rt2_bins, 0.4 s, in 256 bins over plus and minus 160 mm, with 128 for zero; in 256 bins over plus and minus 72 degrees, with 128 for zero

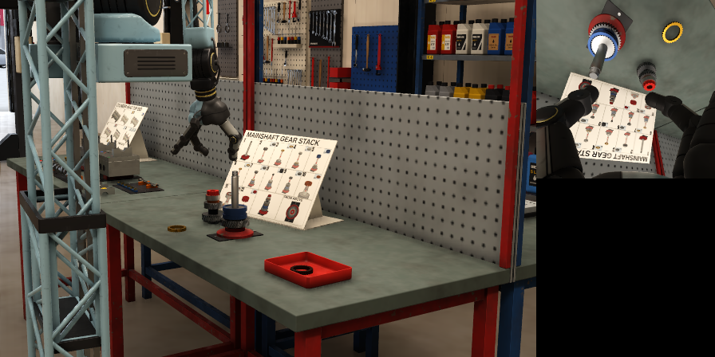R 412 363 246, 25 21 -94, -64 77 0, 67, tips 0 -52 176, 30 125 157, 0 38 167, -30 124 157. Camera -356 -1657 544, 41 89 -17, 91 -42 1

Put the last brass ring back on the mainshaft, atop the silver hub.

0 82 177 92 129 129 128 177 128 134 125 128 128 128 128 124 126 128 127 129
